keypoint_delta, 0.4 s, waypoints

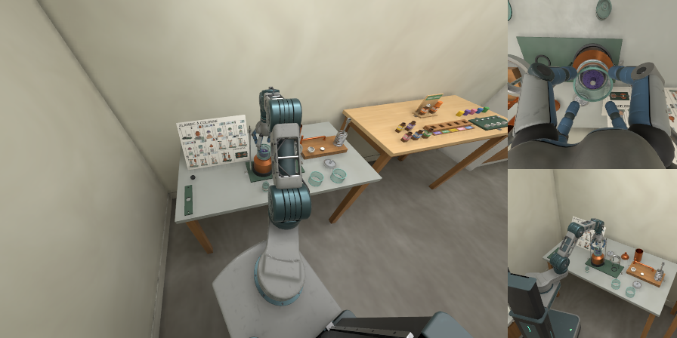R 61 621 735, 0 100 0, -86 0 51, 79, tips 0 -48 157, 50 0 157, 0 50 158, -50 0 158. Base. Camera 837, 0 75 67, 100 0 0

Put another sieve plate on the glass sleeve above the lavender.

R522424481480501546521500457t500516499i481500499m500481499r519500499
